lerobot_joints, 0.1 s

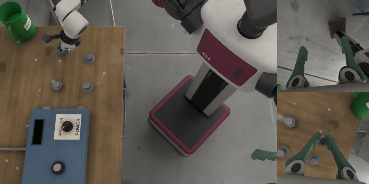R joints -3 74 95 -128 68 49, 403 -513 82, 39 -32 -86, -64 -77 0, 15. L joints 14 135 117 -43 84 -157, 270 287 367, 0 0 -100, 0 -100 0, 100. Torso joints 839. Camera 516 66 1050, -21 -23 -95, -71 70 -1
{"right_j1.pos": -2.6, "right_j2.pos": 74.1, "right_j3.pos": 95.0, "right_j4.pos": -128.0, "right_j5.pos": 67.6, "right_j6.pos": 48.6, "right_grip.pos": 15, "left_j1.pos": 14.2, "left_j2.pos": 135.1, "left_j3.pos": 117.2, "left_j4.pos": -43.2, "left_j5.pos": 83.8, "left_j6.pos": -156.9, "left_grip.pos": 100, "t1.pos": 838.5}

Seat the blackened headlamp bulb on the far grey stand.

{"right_j1.pos": -1.8, "right_j2.pos": 74.5, "right_j3.pos": 101.4, "right_j4.pos": -131.4, "right_j5.pos": 75.4, "right_j6.pos": 60.9, "right_grip.pos": 0, "left_j1.pos": 14.2, "left_j2.pos": 135.2, "left_j3.pos": 117.2, "left_j4.pos": -43.1, "left_j5.pos": 83.7, "left_j6.pos": -156.9, "left_grip.pos": 100, "t1.pos": 838.5}
